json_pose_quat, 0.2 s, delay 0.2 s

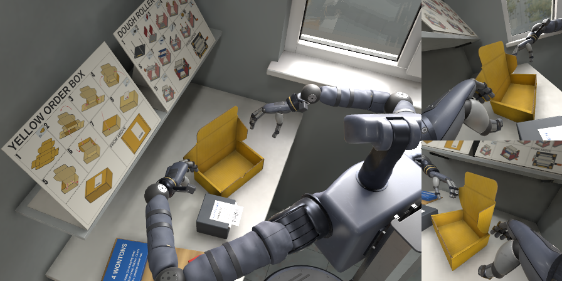R 537 -43 130, -14 46 -88, 74 64 22, 75, tips 15 2 124, 21 92 125, 4 91 126, -13 92 122, -28 94 108. L 473 299 133, 2 -52 -85, -80 51 -33, 50, tips 15 -14 125, 21 -79 125, 4 -79 125, -13 -80 122, -28 -82 109. Base. Camera -261 660 1286, 56 -33 -76, -51 -86 0
{"right": {"position": [0.537, -0.043, 0.130], "rotation": [0.160, -0.379, -0.891, -0.191], "gripper": 0.075, "thumb": [0.015, 0.002, 0.124], "index": [0.021, 0.092, 0.125], "middle": [0.004, 0.091, 0.126], "ring": [-0.013, 0.092, 0.122], "little": [-0.028, 0.094, 0.108]}, "left": {"position": [0.473, 0.299, 0.133], "rotation": [0.111, 0.431, -0.861, 0.247], "gripper": 0.050, "thumb": [0.015, -0.014, 0.125], "index": [0.021, -0.079, 0.125], "middle": [0.004, -0.079, 0.125], "ring": [-0.013, -0.080, 0.122], "little": [-0.028, -0.082, 0.109]}, "base": [0.000, 0.000, 0.000]}

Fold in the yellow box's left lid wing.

{"right": {"position": [0.527, -0.048, 0.126], "rotation": [0.096, -0.264, -0.948, -0.147]}, "left": {"position": [0.490, 0.328, 0.137], "rotation": [0.170, 0.523, -0.776, 0.309], "thumb": [0.015, -0.014, 0.124], "index": [0.021, -0.078, 0.126]}}
